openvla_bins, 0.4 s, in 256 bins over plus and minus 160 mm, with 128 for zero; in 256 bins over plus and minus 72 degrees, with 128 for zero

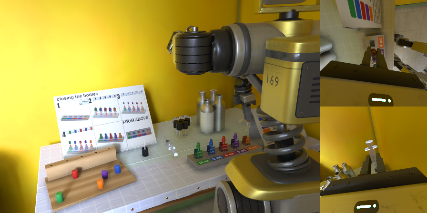R 546 -146 1149, -11 -29 95, 99 -7 9, 15. L 378 49 1051, 25 92 31, 7 31 -95, 15. Base. Camera 1293, -4 -95 -31

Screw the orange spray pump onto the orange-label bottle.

128 128 128 128 128 128 0 129 143 133 128 128 128 19 128 128 128
